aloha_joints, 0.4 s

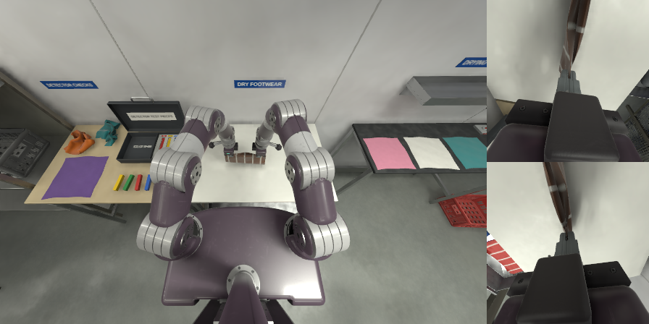R joints -12 59 13 84 1 17 -76, 515 -90 990, 11 3 -99, 99 -5 11, 3. L joints -14 54 27 71 0 22 -78, 519 72 988, 10 -2 -100, -99 4 -10, 3. Torso joints 928. Base. Head 0 60. Camera 11 0 1787, 50 0 -87, 0 -100 0
[-0.252, 0.951, 0.464, 1.238, -0.005, 0.388, -1.356, 0.03, -0.213, 1.030, 0.234, 1.471, 0.014, 0.289, -1.328, 0.03, 0.928, 0.000, 0.000, 0.000, -0.001, 1.048]

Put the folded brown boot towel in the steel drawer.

[-0.282, 0.777, 0.582, 1.453, -0.002, 0.234, -1.299, 0.02, -0.246, 0.894, 0.326, 1.667, -0.027, 0.140, -1.287, 0.05, 0.928, 0.000, 0.000, 0.000, -0.001, 1.048]
